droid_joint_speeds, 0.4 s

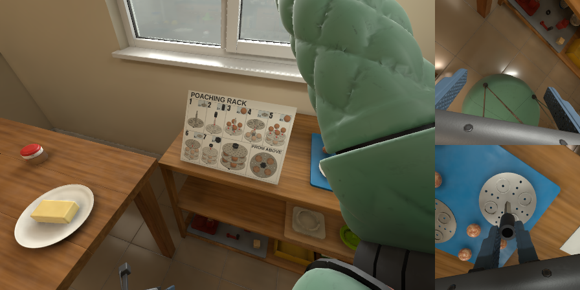R joints 123 5 118 123 74 49 66, 413 -688 968, 0 0 -100, 0 100 0, 21. L joints -33 5 -17 143 4 -90 4, 332 95 692, 27 -25 -93, -26 -95 18, 110. Torso joints 673. Base. Camera 133 -36 1438, 68 -29 -68, -39 -92 0

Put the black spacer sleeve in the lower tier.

[-0.02, 0.02, 0.03, 0.00, 0.04, -0.02, -0.03, 1.00, 0.00, 0.00, 0.00, 0.00, 0.00, 0.00, 0.00, 0.00, 0.000, 0.000, 0.000, 0.000]
